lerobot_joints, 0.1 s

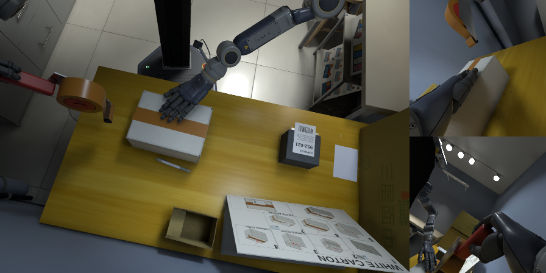R joints 55 71 -51 33 151 -115 -80, 494 -347 1114, 4 90 -44, 4 44 90, 17, tips 17 28 124, 25 60 125, 7 60 125, -11 43 56, -22 42 51. L joints 50 70 -121 105 21 -19 47, 440 34 822, 18 -23 -96, -59 76 -29, 30, tips 55 -104 74, 27 -143 97, 4 -154 102, -18 -144 99, -40 -123 85. Torso joints 563. Base. Camera 810 31 1645, -29 8 -95, 5 100 7
{"right_j1.pos": 54.9, "right_j2.pos": 70.9, "right_j3.pos": -50.7, "right_j4.pos": 33.4, "right_j5.pos": 150.8, "right_j6.pos": -115.1, "right_j7.pos": -80.1, "right_grip.pos": 18, "right_thumb_x.pos": 16.5, "right_thumb_y.pos": 28.1, "right_thumb_z.pos": 124.2, "right_index_x.pos": 25.0, "right_index_y.pos": 60.4, "right_index_z.pos": 124.8, "right_middle_x.pos": 6.6, "right_middle_y.pos": 59.8, "right_middle_z.pos": 125.1, "right_ring_x.pos": -10.5, "right_ring_y.pos": 42.7, "right_ring_z.pos": 55.6, "right_little_x.pos": -22.2, "right_little_y.pos": 42.0, "right_little_z.pos": 50.7, "left_j1.pos": 50.4, "left_j2.pos": 70.3, "left_j3.pos": -121.2, "left_j4.pos": 105.4, "left_j5.pos": 20.6, "left_j6.pos": -18.7, "left_j7.pos": 46.7, "left_grip.pos": 31, "left_thumb_x.pos": 55.2, "left_thumb_y.pos": -103.7, "left_thumb_z.pos": 74.1, "left_index_x.pos": 26.9, "left_index_y.pos": -143.0, "left_index_z.pos": 97.4, "left_middle_x.pos": 4.2, "left_middle_y.pos": -153.6, "left_middle_z.pos": 101.7, "left_ring_x.pos": -17.6, "left_ring_y.pos": -144.0, "left_ring_z.pos": 98.9, "left_little_x.pos": -40.3, "left_little_y.pos": -123.0, "left_little_z.pos": 84.8, "t1.pos": 563.3, "forward.pos": 0.0, "left.pos": 0.0, "turn_left.pos": 0.0}

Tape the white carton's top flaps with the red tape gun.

{"right_j1.pos": 60.7, "right_j2.pos": 63.7, "right_j3.pos": -50.5, "right_j4.pos": 43.4, "right_j5.pos": 149.5, "right_j6.pos": -110.8, "right_j7.pos": -79.6, "right_grip.pos": 2, "right_thumb_x.pos": 20.1, "right_thumb_y.pos": 61.8, "right_thumb_z.pos": 110.3, "right_index_x.pos": 22.2, "right_index_y.pos": 47.1, "right_index_z.pos": 119.8, "right_middle_x.pos": 5.3, "right_middle_y.pos": 44.9, "right_middle_z.pos": 116.7, "right_ring_x.pos": -10.6, "right_ring_y.pos": 42.8, "right_ring_z.pos": 55.3, "right_little_x.pos": -21.4, "right_little_y.pos": 41.2, "right_little_z.pos": 51.5, "left_j1.pos": 47.8, "left_j2.pos": 72.2, "left_j3.pos": -122.0, "left_j4.pos": 104.5, "left_j5.pos": 23.4, "left_j6.pos": -20.0, "left_j7.pos": 47.5, "left_grip.pos": 16, "left_thumb_x.pos": 55.4, "left_thumb_y.pos": -103.7, "left_thumb_z.pos": 74.5, "left_index_x.pos": 26.7, "left_index_y.pos": -139.7, "left_index_z.pos": 101.1, "left_middle_x.pos": 3.5, "left_middle_y.pos": -143.9, "left_middle_z.pos": 112.1, "left_ring_x.pos": -17.6, "left_ring_y.pos": -143.0, "left_ring_z.pos": 97.9, "left_little_x.pos": -40.3, "left_little_y.pos": -123.0, "left_little_z.pos": 84.9, "t1.pos": 562.9, "forward.pos": 0.0, "left.pos": -0.1, "turn_left.pos": 0.0}
